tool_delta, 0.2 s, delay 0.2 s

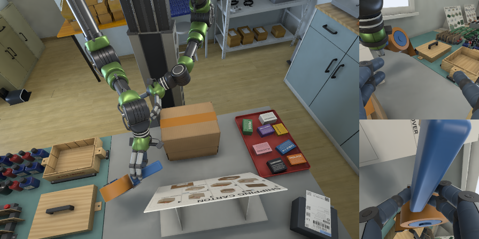R -213 626 239, -12 55 -83, -7 -84 -54, 16, tips 0 -18 145, 12 17 146, -12 13 146. L -226 584 506, -53 26 -81, -81 10 57, 104, tips 0 61 145, 12 -60 146, -12 -60 147. Base. Camera 1611, -8 79 61, 99 11 0

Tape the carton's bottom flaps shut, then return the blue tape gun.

R489490516501500492485t500530485i500469483m500480490 L497498493499499501499t500500500i500499500m500500500 B500500500
